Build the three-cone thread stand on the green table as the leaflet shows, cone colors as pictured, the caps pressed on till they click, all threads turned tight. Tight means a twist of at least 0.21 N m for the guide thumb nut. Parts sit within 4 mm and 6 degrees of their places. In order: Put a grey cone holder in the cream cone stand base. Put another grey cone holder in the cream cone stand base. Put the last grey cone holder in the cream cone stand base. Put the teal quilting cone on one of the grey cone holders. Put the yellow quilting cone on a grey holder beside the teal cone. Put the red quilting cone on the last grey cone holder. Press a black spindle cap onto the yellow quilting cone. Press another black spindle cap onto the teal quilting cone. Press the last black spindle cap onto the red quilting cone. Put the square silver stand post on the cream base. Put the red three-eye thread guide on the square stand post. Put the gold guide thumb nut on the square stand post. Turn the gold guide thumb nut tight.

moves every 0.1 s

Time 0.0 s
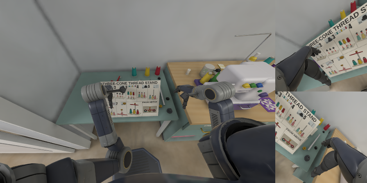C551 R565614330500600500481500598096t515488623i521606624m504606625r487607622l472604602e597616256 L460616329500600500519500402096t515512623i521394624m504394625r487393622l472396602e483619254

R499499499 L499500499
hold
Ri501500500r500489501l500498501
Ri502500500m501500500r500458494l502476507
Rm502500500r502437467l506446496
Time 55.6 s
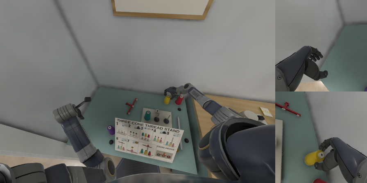C551 R574677380500600500435500576048t515515624i524577626m507577625r490540566l479539559e602597291 L407638311500600500578500437050t515485624i521421626m504421625r488420622l473418609e465629241

R499506499t500504500i500494500m500495500
Rt500504500i500494500m500495500
Rt500504500i500494500m500495500
R500499498t500504500i500494500m500495500
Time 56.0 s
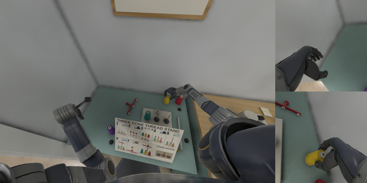C551 R574679380500600500435500576037t515519625i524571626m507571626r490540566l479539559e601598291 L407638311500600500578500437050t515485624i521421626m504421625r488420622l473418609e465629241

Rt500503499i499497499m500498499
Rt500511498i499495498m499496498r500501498l500500499
Rt501519496i499492498m499493497r500500497l500500497
Rt502521495i499490497m499491497r500500497
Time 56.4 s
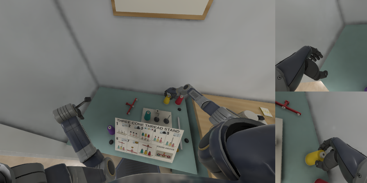C551 R574679380500600500435500576034t515521624i524569625m506570625r490540564l479539557e601598291 L407638311500600500578500437050t515485624i521421626m504421625r488420622l473418609e465629241

Ri499489497m500490497r500500497l501501497
Rr500500497
Ri498489498r500500497l501501498
Rr500500497l500500498
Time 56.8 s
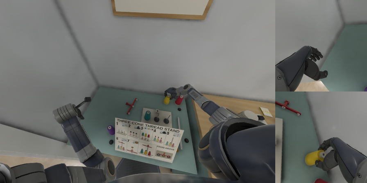C551 R574679380500600500435500576033t515521624i524569625m506570625r490540560l479541554e601598291 L407638311500600500578500437050t515485624i521421626m504421625r488420622l473418609e465629241

R499497499
R499490499500499500500t501520495r500501497l500500498
R498481498500498500500
R494476489500494500500e514488494
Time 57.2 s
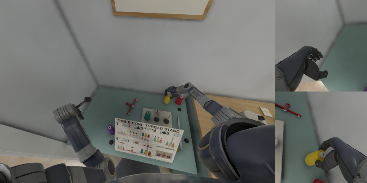C551 R573674379500600500433500574033t515521624i524569626m506570625r490541557l479541552e603596290 L407638311500600500578500437050t515485624i521421626m504421625r488420622l473418609e465629240

R488475480500490500500r500501499l500501499
R483474472500490500500
R479473467500492500500
R478472465500493500500r499501499e518487480
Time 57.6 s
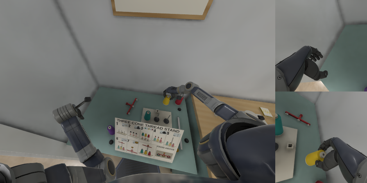C551 R566663366501600501423500564033t515521624i524569626m506570625r490542556l478542551e611591282 L407638311500600500578500437050t515485624i521421626m504421625r488420622l473418609e465628241

R478473465500493500500e516485482
R478474465499492501500e513486484
R477474465499491501500
R477474465500491500500
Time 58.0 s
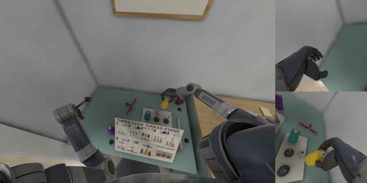C551 R557651351500600501416500554033t515521624i524569626m506570625r490542556l478542551e618585274 L407638311500600500578500437050t515485624i521421626m504421625r488420622l473418609e465628241

R478474464500492500500
R478474465499493500500e509485489
R478475465499493500500e508484492
R479479468499491500500e505489495
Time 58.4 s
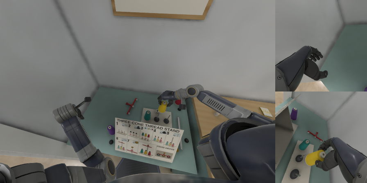C551 R548641335500600501410500543033t515521624i524569626m506570625r490542556l478542551e622579269 L407638311500600500578500437050t515485624i521421626m504421625r488420622l473418609e465628241

R483485473500489500500e503494496
R490498484500491500500e500500500
R496508494499495501500e498505502
R498507499
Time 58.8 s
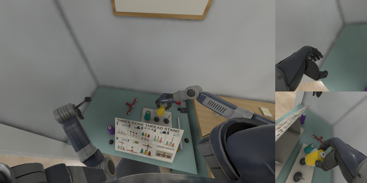C551 R544641330500600500406500533033t515521624i524569626m506570625r490542556l478542551e622578268 L407638311500600500578500437050t515485624i521421626m504421625r488420622l473418609e465628241

hold
R500500499
hold
hold
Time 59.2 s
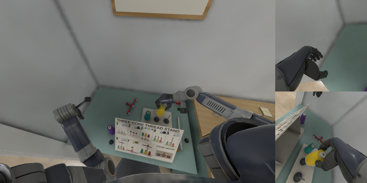C551 R544641330500600500406500533033t515521624i524569626m506570625r490542556l478542551e622579268 L407638311500600500578500437050t515485624i521421626m504421625r488420622l473418609e465628241

hold
R498502500
R496506500
R497511500
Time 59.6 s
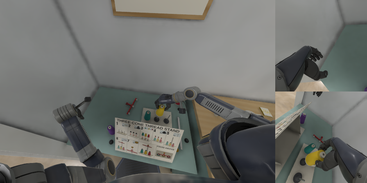C551 R543643330500600500406500533033t515521624i524569626m506570625r490542556l478542551e622580269 L407638311500600500578500437050t515485624i521421626m504421625r488420622l473418609e465628241

R499514499
R499515499
R499514499
R499514498
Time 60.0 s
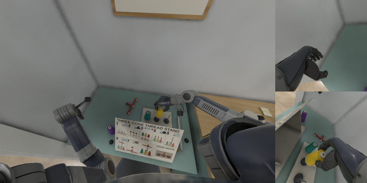C551 R543650330500600500406500533033t515521624i524569626m506570625r490542556l478542551e620584268 L407638311500600500578500437050t515485624i521421626m504421625r488420622l473418609e465628241

R500516498
R500519499e496508502
R500524499e495509503
R499529499
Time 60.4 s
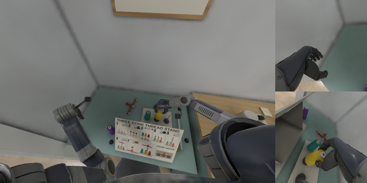C551 R544660330500600500406500533033t515521624i524569626m506570625r490542556l478542551e619587268 L407638311500600500578500437050t515485624i521421626m504421625r488420622l473418609e465628241

R499532499
R499527499
R499520499
R500513499
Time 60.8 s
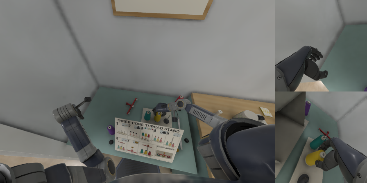C551 R543672330500600500406500533033t515521624i524569626m506570625r490542556l478542551e615594268 L407638311500600500578500437050t515485624i521421626m504421625r488420622l473418609e465628241

R500509498
R500505499
R499501499
hold
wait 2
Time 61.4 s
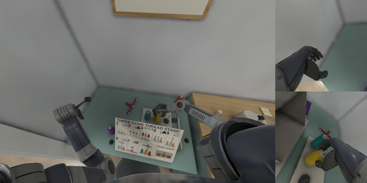C551 R543674330500600500406500533035t515520624i524569626m506570625r490542556l478542551e614596268 L407638311500600500578500437050t515485624i521421626m504421625r488420622l473418609e465628241

hold
Rt501510499i499494499m500495499
Rt500499500i500499500m500499500
Rt500499500i500501500m500501500
R500499499t500498500i500503500m500503500
Rt500497500i500504500m500504500
Rt500493500i500511500m500508500r500499502l500499502
Rt500490500i500514500m500512500r501497503l500499504
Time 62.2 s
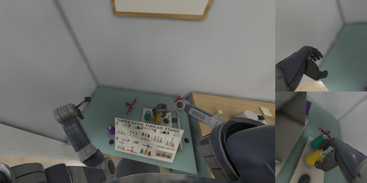C551 R544674330500600500406500533045t515515624i524575626m506575625r490542556l478541552e614596268 L407638311500600500578500437050t515485624i521421626m504421625r488420622l473418609e465628241

Rt500493500r500499506l500499503
Ri500504499r500500504l501498503
Rr500500503l501498503
Rr500500502l501499504
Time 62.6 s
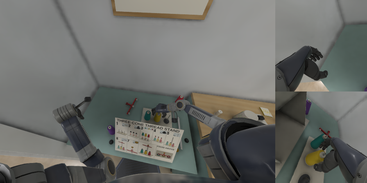C551 R544674330500600500406500533061t515508624i524585625m506585625r490540562l479539556e614596268 L407638311500600500578500437050t515485624i521421626m504421625r488420622l473418609e465628241

Rr500500502
R499494499r500500502
R499484499r500500502
R500477499500501500500r500500502e507487502
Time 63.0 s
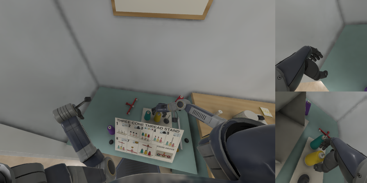C551 R543671330500600500406500533062t515508624i524585625m506585625r490540565l479539559e615594267 L407638311500600500578500437050t515485624i521421626m504421625r488420622l473418609e465628241

R500476499500502500500e508485502
R506480504500506500500
R517488512500512500500
R528495520500515500500
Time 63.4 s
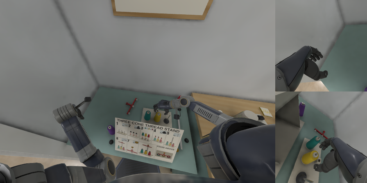C551 R547663333500600500410500543062t515508624i524585625m506585625r490540566l479539559e618589266 L407638311500600500578500437050t515485624i521421626m504421625r488420622l473418609e465628241

R536499527500513500500
R541500530500511500500
R541501530500510500500e500499505
R541502530500511499500e499498509
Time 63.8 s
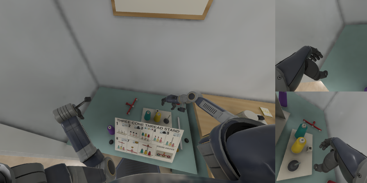C551 R564663346499600500419500559062t515508624i524585625m506585625r490540566l479539559e618589266 L407638311500600500578500437050t515485624i521421626m504421625r488420622l473418609e465628241

R541501530501512499500e498500510
R541501530501513500500e497501511
R541501530500513500500e496501515
R541502530500511499500e494501518
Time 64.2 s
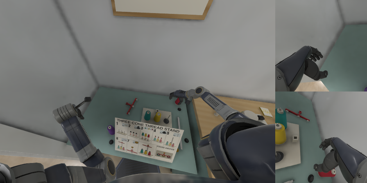C551 R583664361499600499432500573062t515508624i524585625m506585625r490540566l479539559e617590271 L407638311500600500578500437050t515485624i521421626m504421625r488420622l473418609e465628241

R541503530501510499500e493501521
R539504528501512499500e492501522
R536506526501514499500e491500522
R527507520501513499500
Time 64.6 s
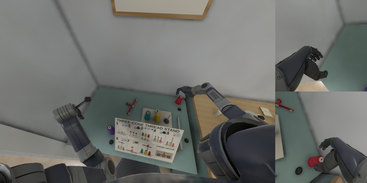C551 R600666374499600500447500585062t515508624i524585625m506585625r490540566l479539559e613590281 L407638311500600500578500437050t515485624i521421626m504421625r488420622l473418609e465628241

R515507511501511499500
R505505503500507500500
R500501500500503500500
R499499499
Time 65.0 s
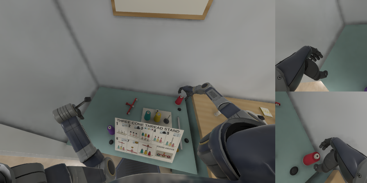C551 R604669378499600500456500590062t515508624i524585625m506585625r490540566l479539559e611591283 L407638311500600500578500437050t515485624i521421626m504421625r488420622l473418609e465628241

hold
hold
R499507499t500505500i500494500m500495500
R498515499
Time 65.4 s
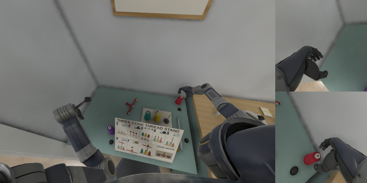C551 R604671378500600500456500590056t515511624i524582625m506582625r490540566l479539559e610591284 L407638311500600500578500437050t515485624i521421626m504421625r488420622l473418609e465629241

R498516500t500505500i500494500m500495500
R499515500t500504500i500495500m500495500
R499514499t500504500i500495500m500495500
R499512498t500504500i500495500m500495500
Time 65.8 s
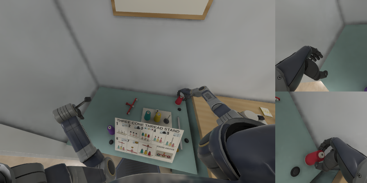C551 R604678378499600500456500590044t515516624i524575625m506576625r490540566l479539559e606596286 L407638311500600500578500437050t515485624i521421626m504421625r488420622l473418609e465628241

R499506499t500504500i500496500m500495500
R499501499t500504500i500496500m500495500
Rt500504500i500496500m500495500
Rt500501500i500496500m500501500
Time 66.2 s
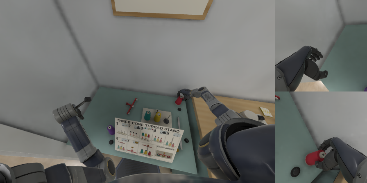C551 R604679378500600500456500590037t515519625i524571625m506572626r490540566l479539559e605597287 L407638311500600500578500437050t515485624i521421626m504421625r488420622l473418609e465629241

Rt500504499i499499500m500498499
Rt501513498i499496499m500494498r500500498l500501498
Rt501518496i499493498m500491497r500500497l501500497
Rr500500497l501500497
Rt501518496i499491498m500490497r500500497l501500498
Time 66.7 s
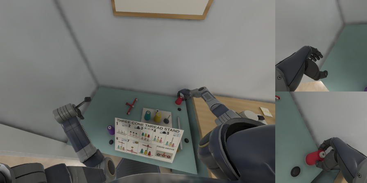C551 R604679378500600500456500590035t515521624i524571625m506571625r490540563l479539557e605597287 L407638311500600500578500437050t515485624i521421626m504421625r488420622l473418609e465628241

Rr500500497l500500498
Rr500500497l500500498
Rt502518496r500500497l500501498
R499497499t502519496i499491498m499490497r500501497l500501498
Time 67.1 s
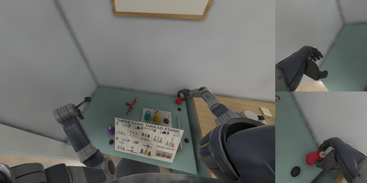C551 R604679378500600500456500590035t515521624i524570625m507571625r490540560l479540554e605597287 L407638311500600500578500437050t515485624i521421626m504421625r488420622l473418609e465628241

R499489499500499500500l500501498
R499481498500496500500t502520495i499490498m500489497r500501498l500501498
R496480494501491499500m500490497
R491482488501486500500e509492495
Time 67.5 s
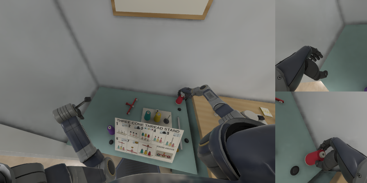C551 R603674377500600500450500587034t515521624i524570625m506571625r490541557l478541551e608594284 L407638311500600500578500437050t515485624i521421626m504421625r488420622l473418609e465628241

R483480479500484500500r499501499l500501499
R477476471499483500500
R474473466499485500500
R472472464500487500500
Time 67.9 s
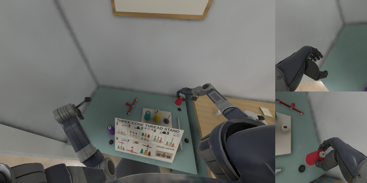C551 R595664365501600500431500572034t515521624i524570625m506571625r490542556l478542551e615591275 L406638311500600500578500437050t515485624i521421626m504421625r488420622l473418609e465629241

R472473464500486501500e513490475
R472475466499484501500e510488481
R472476466499482501500e508489485
R473475466499482500500
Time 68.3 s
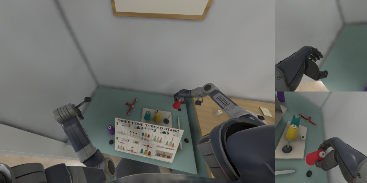C551 R583653350500600500415500553034t515521624i524570625m506571625r490542556l478542551e620586265 L407638311500600500578500437050t515485624i521421626m504421625r488420622l473418609e465629241

R472474465499485500500
R471474464500487501500
R472475464500486501500e505489487
R474478467499484500500e505488493
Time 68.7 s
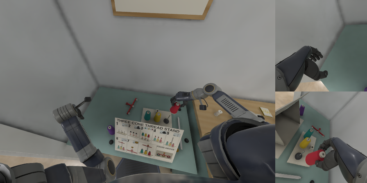C551 R571642335500600501406500533034t515521624i524570625m506571625r490542556l478542551e623581257 L407638311500600500578500437050t515485624i521421626m504421625r488420622l473418609e465628241

R480485475499483500500e503492501
R487492484499484501500
R493502492500488501500
R497509498500493500500
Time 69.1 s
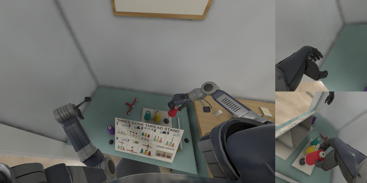C551 R565639327500600500401500510034t515521624i524570625m506571625r490542556l478542551e623580258 L407638311500600500578500437050t515485624i521421626m504421625r488420622l473418609e465628241

R499507499
R499502498
R499500498500500500500
R499499499
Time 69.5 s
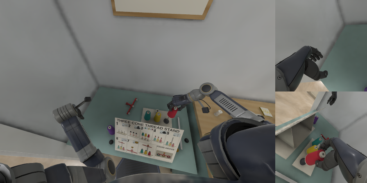C551 R565641327500600500400500508034t515521624i524570625m506571625r490542556l478542551e623581259 L407638311500600500578500437050t515485624i521421626m504421625r488420622l473418609e465628241

hold
R498502500
R497506501
R497511500500500501500
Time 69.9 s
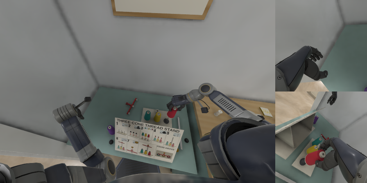C551 R565643327500600500400500508034t515521624i524570625m506571625r490542556l478542551e622582260 L407638311500600500578500437050t515485624i521421626m504421625r488420622l473418609e465628241

R498514499
R499515499e498505502
R500514499
R499514498
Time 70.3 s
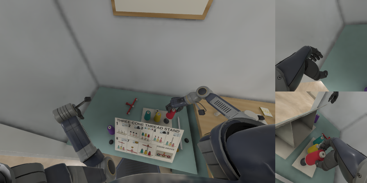C551 R565649327499600499400499508034t515521624i524570625m506571625r490542556l478542551e621585260 L407638311500600500578500437050t515485624i521421626m504421625r488420622l473418609e465628241

R499516499
R499520499
R499524499
R499528499e493511504
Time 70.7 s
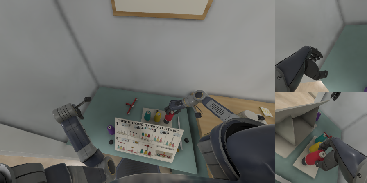C551 R564659327499600499400499508034t515521624i524570625m506571625r490542556l478542551e619590260 L407638311500600500578500437050t515485624i521421626m504421625r488420622l473418609e465628241

R499531499
R500527499
R500520499
R499514499
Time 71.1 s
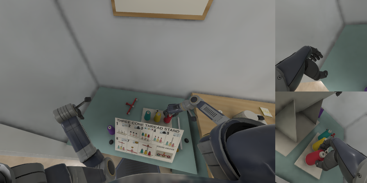C551 R565672327499600499400499508034t515521624i524570625m506571625r490542556l478542551e616595261 L407639311500600500578500437050t515485624i521421626m504421625r488420622l473418609e465629241

R499509498
R499504499
hold
hold
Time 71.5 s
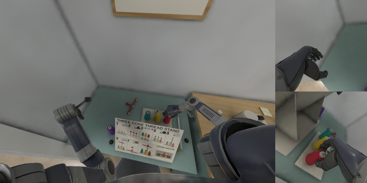C551 R564674327499600500400499508034t515521624i524570625m506571625r490542556l478542551e615597261 L407639311500600500578500437050t515485624i521421626m504421625r488420622l473418609e465629241

R500499499t501515497i498492498m500493498r500501500
Rt500505499i499497499m500497499
Rt500499500i500501500m500501500r500499500
R499497499t500498500i501502500m500502500r500499500
R500488499t500497500i501503500m500503500
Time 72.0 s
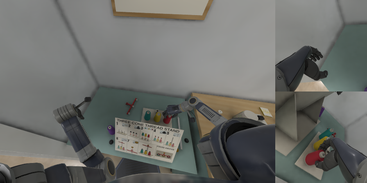C551 R564674327499600500400499508038t515519624i524572625m506572625r490542556l478542551e615597261 L407639311500600500578500437050t515485624i521421626m504421625r488420622l473418609e465629241

R500479499t500496500i500504500m500504500e508488500
R499475499500502500500t500494500i500509500m500508500r500500503l500498504
R499476499500504500500i499507500r500499503l500499503
R499485498r500499507l501498505
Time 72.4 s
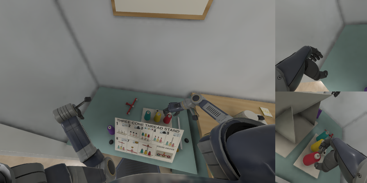C551 R565664327499600500401499511051t515513624i524580625m506580625r490541559l478540553e618592260 L407638311500600500578500437050t515485624i521421626m504421625r488420622l473418609e465628241

R499495498l501499503
Rr500500504
Rr500500502l500500502
Rr500500502
